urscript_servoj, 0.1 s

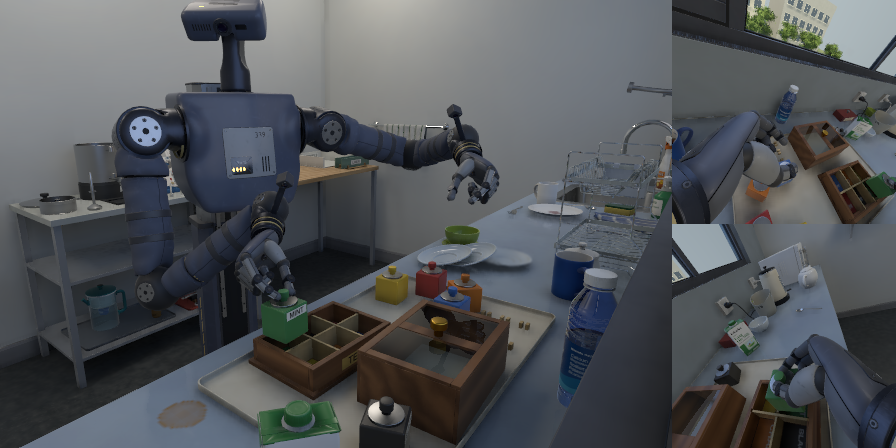R joints 12 5 -44 125 -51 -102 121, 494 -111 132, 82 15 -55, 18 -98 0, 5, tips 15 33 124, 16 60 125, 7 45 63, -10 42 56, -22 42 51. L joints -8 74 16 118 95 -43 49, 499 302 246, 17 -80 -58, -98 -21 0, 18, tips 15 -24 125, 15 -70 126, 6 -43 74, -10 -40 66, -21 -39 60. Torso joints 666. Base. Camera 1123 -412 431, -81 53 -26, 54 84 0
servoj([0.2047, 0.0838, -0.7758, 2.1813, -0.8975, -1.7834, 2.1073]) # right
rq_move(241) # right
set_thumb([0.015, 0.033, 0.124]) # right
set_index([0.016, 0.060, 0.125]) # right
set_middle([0.007, 0.045, 0.063]) # right
set_ring([-0.010, 0.042, 0.056]) # right
set_little([-0.022, 0.042, 0.051]) # right
servoj([-0.1475, 1.2907, 0.2790, 2.0552, 1.6599, -0.7482, 0.8605]) # left
rq_move(207) # left
set_thumb([0.015, -0.024, 0.125]) # left
set_index([0.015, -0.070, 0.126]) # left
set_middle([0.006, -0.043, 0.074]) # left
set_ring([-0.010, -0.040, 0.066]) # left
set_little([-0.021, -0.039, 0.060]) # left
set_torso([0.666])
set_base([0.000, 0.000, 0.0000])

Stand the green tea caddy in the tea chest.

servoj([0.2012, 0.0771, -0.7805, 2.1701, -0.9055, -1.7872, 2.1127]) # right
rq_move(255) # right
set_thumb([0.017, 0.043, 0.121]) # right
set_index([0.018, 0.050, 0.122]) # right
set_middle([0.007, 0.045, 0.062]) # right
set_ring([-0.011, 0.042, 0.056]) # right
set_little([-0.021, 0.041, 0.052]) # right
servoj([-0.1498, 1.2884, 0.2826, 2.0550, 1.6605, -0.7499, 0.8586]) # left
set_middle([0.006, -0.044, 0.075]) # left
set_ring([-0.010, -0.040, 0.065]) # left
set_little([-0.021, -0.039, 0.059]) # left
set_base([0.000, 0.000, 0.0006])
